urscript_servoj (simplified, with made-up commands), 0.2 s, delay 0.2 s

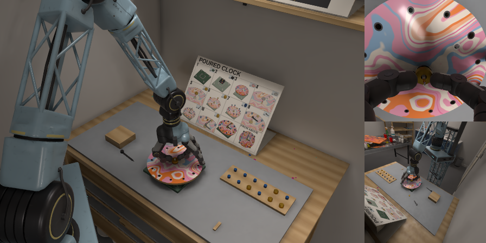R joints -58 37 -24 122 29 23 25, 513 329 927, 8 -1 -100, 97 -23 8, 16, tips 0 -23 158, 30 95 176, 0 17 161, -30 95 176. Torso joints 583. Camera 164 -516 1778, 32 74 -59, 92 -39 2
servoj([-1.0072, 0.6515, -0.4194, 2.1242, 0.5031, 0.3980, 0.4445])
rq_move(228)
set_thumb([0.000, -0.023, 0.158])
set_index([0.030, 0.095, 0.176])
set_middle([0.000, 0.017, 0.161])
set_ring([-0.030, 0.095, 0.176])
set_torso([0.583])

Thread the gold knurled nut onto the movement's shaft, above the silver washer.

servoj([-1.2218, 0.7556, -0.6812, 2.0784, 0.7126, 0.5689, 1.1205])
rq_move(253)
set_thumb([0.000, -0.015, 0.154])
set_index([0.030, 0.095, 0.177])
set_middle([0.000, 0.003, 0.153])
